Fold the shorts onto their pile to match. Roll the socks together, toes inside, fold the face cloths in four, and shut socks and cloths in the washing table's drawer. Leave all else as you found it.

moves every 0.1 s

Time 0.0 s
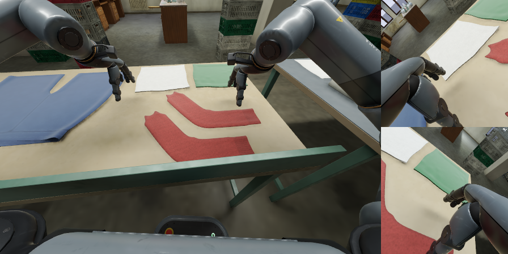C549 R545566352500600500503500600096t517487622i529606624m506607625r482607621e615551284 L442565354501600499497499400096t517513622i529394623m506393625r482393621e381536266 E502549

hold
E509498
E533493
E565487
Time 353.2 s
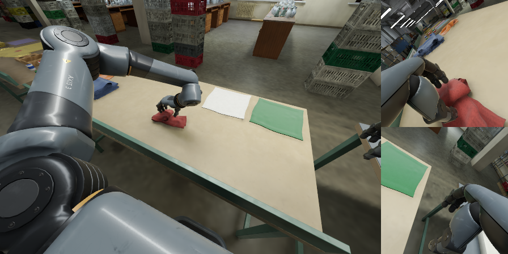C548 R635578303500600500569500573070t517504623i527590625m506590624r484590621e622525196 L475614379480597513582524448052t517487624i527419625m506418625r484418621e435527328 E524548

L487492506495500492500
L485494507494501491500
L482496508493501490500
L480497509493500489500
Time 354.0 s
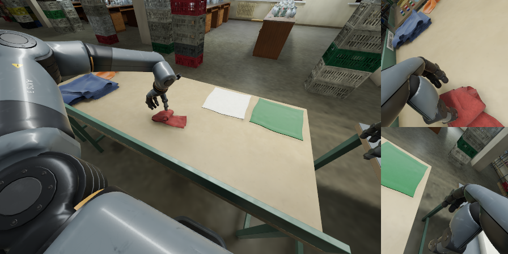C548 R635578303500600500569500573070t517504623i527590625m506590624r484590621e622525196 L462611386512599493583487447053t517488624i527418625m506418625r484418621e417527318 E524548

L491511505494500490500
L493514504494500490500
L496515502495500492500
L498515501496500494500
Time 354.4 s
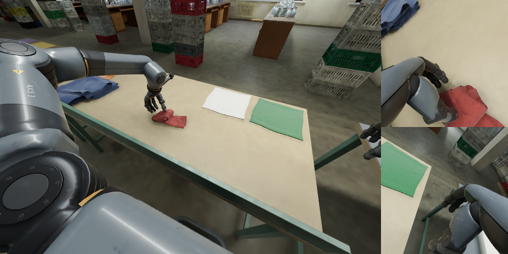C548 R635578303500600500569500573070t517504623i527590625m506590624r484590621e622525196 L460616387525595484580470449053t517488624i527418625m506418625r484418621e414530317 E524548

L500516500497500494500
L500516500497500495500
L500510500
hold
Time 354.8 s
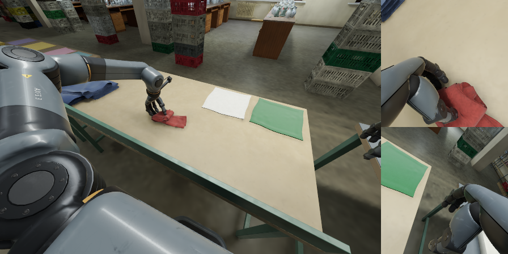C548 R635578303500600500569500573070t517504623i527590625m506590624r484590621e622525196 L460622387531593480578463450053t517488624i527418625m506418625r484418621e414533318 E524548

hold
hold
L501501499502500502500t500495500i500505500m500504500r500504500
L502502498503500504500m500505500r500505500
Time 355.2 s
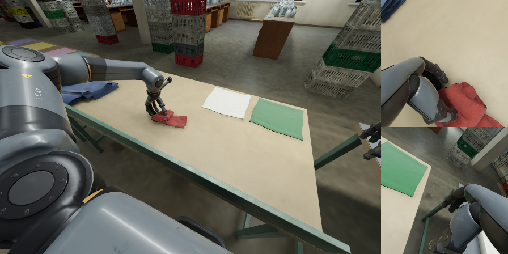C548 R635578303500600500569500573070t517504623i527590625m506590624r484590621e622525196 L460622387530593481579464450052t517488624i527419625m506419625r484419621e414533318 E524548

L503502498501500501500t500495500i500505500m500505500
L503501499498500497500t500496500i500505500m500505500r500505500
L502500499497500495500t500496500i500505500m500505500r500505500
L501501499497500495500t500496500i500505500m500505500r500505500
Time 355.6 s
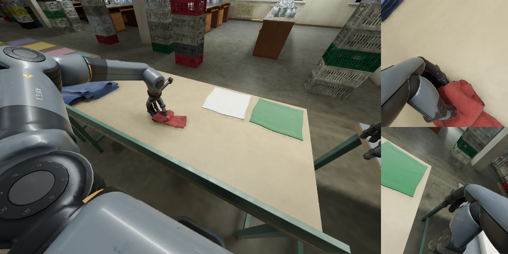C548 R635578303500600500569500573070t517504623i527590625m506590624r484590621e622525196 L461623386532593480578462450040t517482624i526426625m506425625r485425621e414533318 E524548

L502501499497500495500t500496500i500505500m500505500r500505500
L503500499496500495500t500495500i500504500m500505500r500505500
L502500499496500495500t500495500i500504500m500505500r500505500
L502501498497500495500t500495500i500504500m500505500r500505500
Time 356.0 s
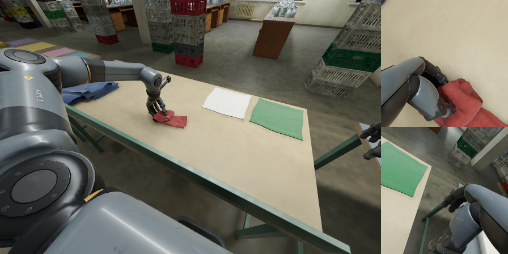C548 R635578303500600500569500573070t517504623i527590625m506590624r484590621e622525196 L463623386539589475575454452030t517478624i525432625m506431625r485431621e413534318 E524548

L501501498497500495500t500494500i500504500m500505500r500505500
L502501499497500495500t500494500i500505500m500505500r500505500
L502501499497500495500t500494500i500505500m500505500r500505500
L502501499497500494500t500493499i500505500m500506500r500505500
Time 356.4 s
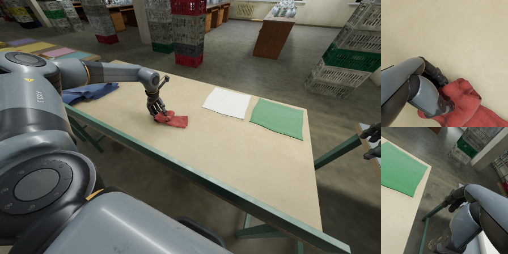C548 R635578303500600500569500573070t517504623i527590625m506590624r484590621e622525196 L464623385546584471571446455020t517473624i525437625m506437625r486437621e413536318 E524548

L502500499497500494500t500493499i500505500m500506500r500505500
L501500499497500495500t500493499i500505500m500506499r500505500
L501501499t500493499i499506499m500507499r500505500
L501500499t500498499i499506499m500506499r500505500
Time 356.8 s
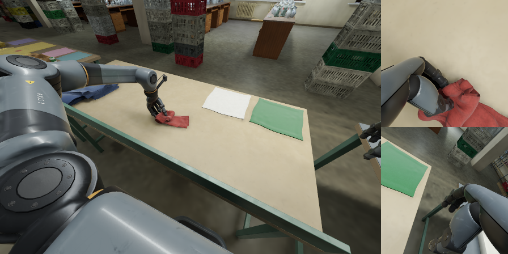C548 R635578303500600500569500573070t517504623i527590625m506590624r484590621e622525196 L465623384551580468567440457012t517471624i525441625m506442625r487443621e412537318 E524548

L502499499500500501500i499506499m500506499r500505500
L501499499501500502500i499506500m500507499r500505500
Li499506500r500505500
Li499507499m500507499r500505500
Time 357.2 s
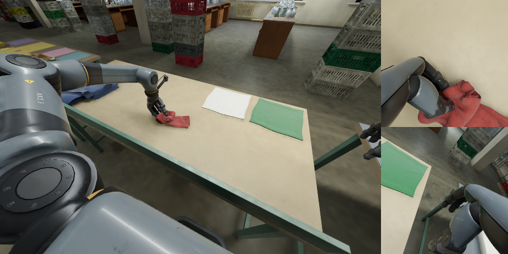C548 R635578303500600500569500573070t517504623i527590625m506590624r484590621e622525196 L465623384550581469568441456012t516474624i524445625m506446626r487448621e412536318 E524548

Lt501494499i500504499m500503499
Lt502480495i499510496m500506497
Lt504466488i499517492m500509494
Lt505458482i498522489m500512493
hold
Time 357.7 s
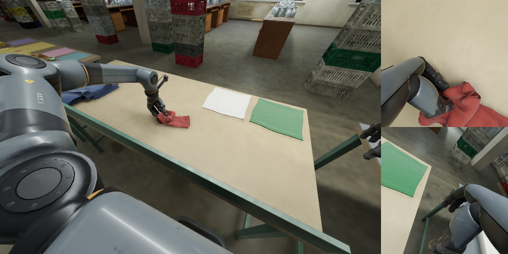C548 R635578303500600500569500573070t517504623i527590625m506590624r484590621e622525196 L465623384550581469568441456007t516472624i524449625m506448625r487452621e412536318 E524548

hold
Lt506460483m500513494
Li498522489
Lt506459482i498523489m500514493
hold
Lm500515492
Lt506459482
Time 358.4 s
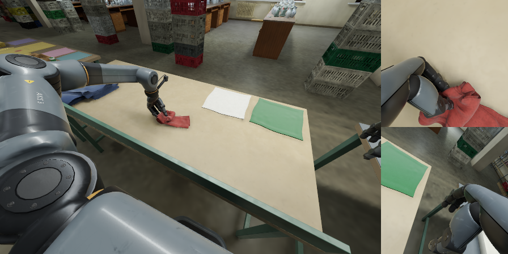C548 R635578303500600500569500573070t517504623i527590625m506590624r484590621e622525196 L465623384550581469568441456007t516471624i524449625m506447626r487451622e412536318 E524548

hold
hold
hold
Lt506458482
hold
Li498524488
Lm500515492
Lt506458481
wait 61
Lm500516492
hold
hold
hold
hold
hold
hold
L500496502502502503500
L500491504503504505500
L500490506504505506500e505492502
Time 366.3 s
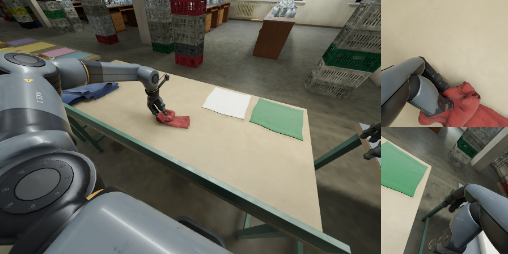C548 R635578303500600500569500573070t517504623i527590625m506590624r484590621e622525196 L465621385546583469569445453006t516471624i524449625m506448626r487451622e413535318 E524548

L500490508505505507500
L501492509506506507500
L501494510506506507500
L502495513506507506500
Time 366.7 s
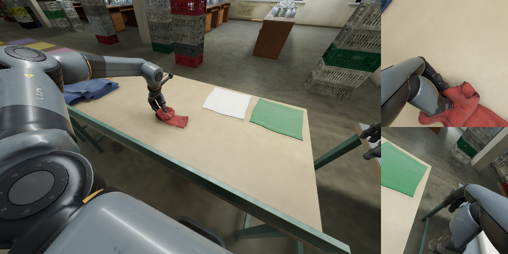C548 R635578303500600500569500573070t517504623i527590625m506590624r484590621e622525196 L464618389534590473569456443006t516471624i524449625m506448627r487451622e415533319 E524548

L503495515506508506500
L504495517506508506500
L504496519506508506500
L504497520507508507500
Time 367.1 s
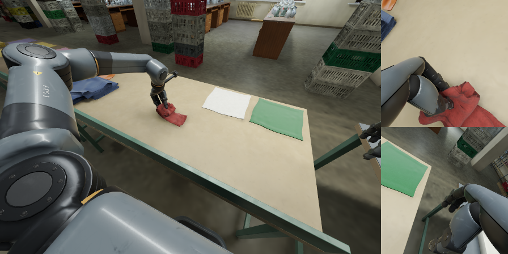C548 R635578303500600500569500573070t517504623i527590625m506590624r484590621e622525196 L465616395524594477566466433006t516471624i524449625m506447627r487451622e420533322 E524548

L504497521507508507500
L503496521507508506500
L503496521507508505500
L502497521508508505500
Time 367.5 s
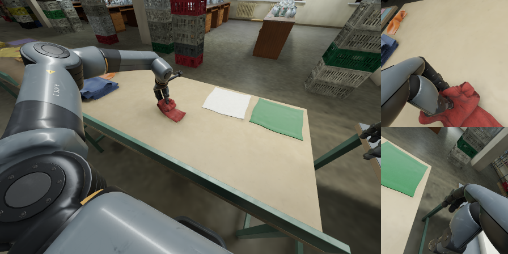C548 R635578303500600500569500573070t517504623i527590625m506590624r484590621e622525196 L466615406512598485558481421006t516471624i524448625m506447627r487451622e425533325 E524548

L502497521508508505500
L502497522508508505500
L502497523508508505500
L502498522508507504500
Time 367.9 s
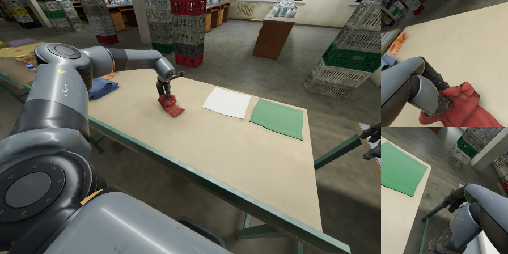C548 R635578303500600500569500573070t517504623i527590625m506590624r484590621e622525196 L467614417503600496549495413006t516470624i524448625m506447627r487451622e429534327 E524548

L501499522508507504500
L501499522508507504500
L501499522507506504500
L501500522507505503500
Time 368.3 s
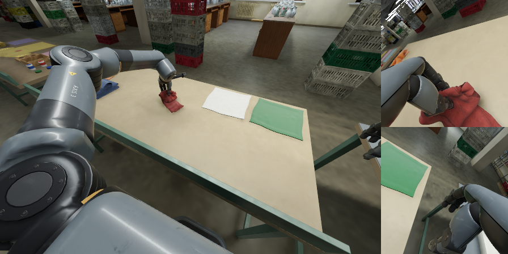C548 R635578303500600500569500573070t517504623i527590625m506590624r484590621e622525196 L467613427497600507540507409006t516470624i524448625m506447627r487451622e434537330 E524548

L501500521506505502500
L501500520506504502500
L501500520506504502500
L500500520506503502500
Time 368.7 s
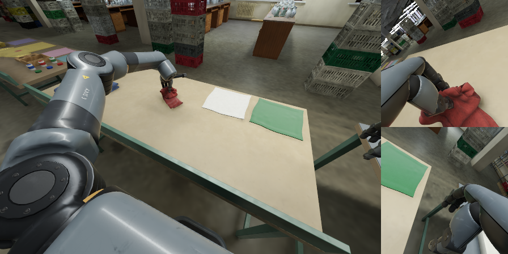C548 R635578303500600500569500573070t517504623i527590625m506590624r484590621e622525196 L468613435495599515534516407006t516470624i524448625m506447627r487451622e438540332 E524548

L500500519505503502500
L501500518505504501500
L501500517505503501500
L500499516505503502500
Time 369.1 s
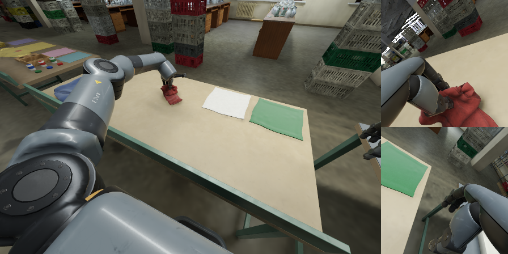C548 R635578303500600500569500573070t517504623i527590625m506590624r484590621e622525196 L468614444494597522529523407006t517470624i524448625m506447627r487451622e444545333 E524548

L501500515504503502500
L500500509503502501500
hold
hold
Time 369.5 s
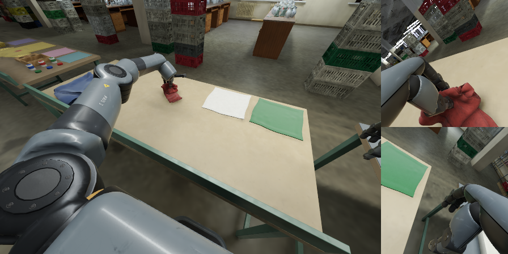C548 R635578303500600500569500573070t517504623i527590625m506590624r484590621e622525196 L468614449492596527526528407006t517470624i524448625m506447627r487451622e447548334 E524548

hold
hold
hold
L501499501
hold
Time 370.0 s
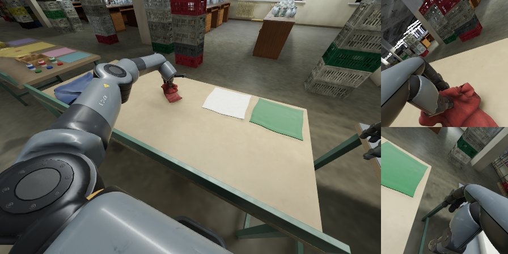C548 R635578303500600500569500573070t517504623i527590625m506590624r484590621e622525196 L468614449492596527526528407006t517470624i524448625m506447627r487451622e447548334 E524548

hold
hold
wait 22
L503500496503499501500
L504500492506499502500
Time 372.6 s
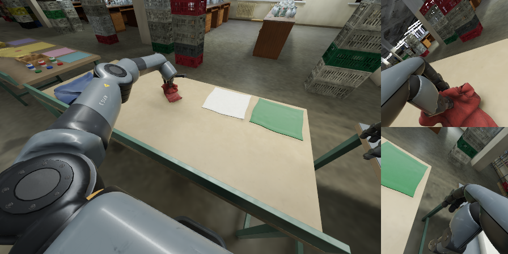C548 R635578303500600500569500573070t517504623i527590625m506590624r484590621e622525196 L469614449492596528526530408006t517470624i524448625m506447627r487451622e447547334 E524548

L505500489508498502500e498481499
L505500488509498502500
L505500488509498503500
L506501488509498503500
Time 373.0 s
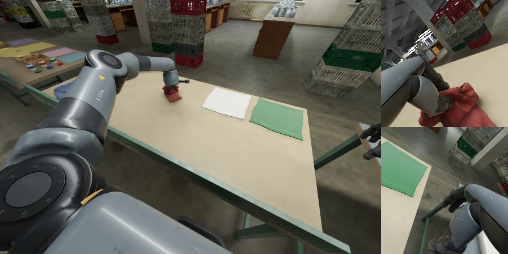C548 R635578303500600500569500573070t517504623i527590625m506590624r484590621e622525196 L470613444488591540527542413006t517470624i524448625m506447627r487451622e446539333 E524548

L507501488509498503500
L507501488508497503500
L507501488507497503500
L507502487507498503500
